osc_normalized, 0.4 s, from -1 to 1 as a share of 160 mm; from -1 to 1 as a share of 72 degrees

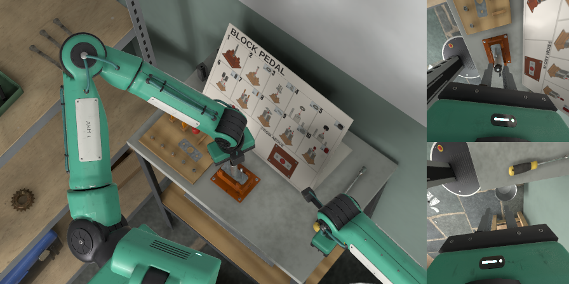R 425 -145 203, -1 1 -100, 100 0 -1, 29. L 455 186 142, 0 0 -100, 92 -39 0, 23. Base. Camera -24 -319 1857, 26 31 -91, 65 -75 -7

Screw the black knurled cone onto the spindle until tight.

[0.001, 0.003, 0.000, 0.000, 0.000, 0.000, 0.48, 0.003, -0.001, -0.001, 0.001, 0.001, 0.005, 1.00, 0.000, 0.000, 0.000]
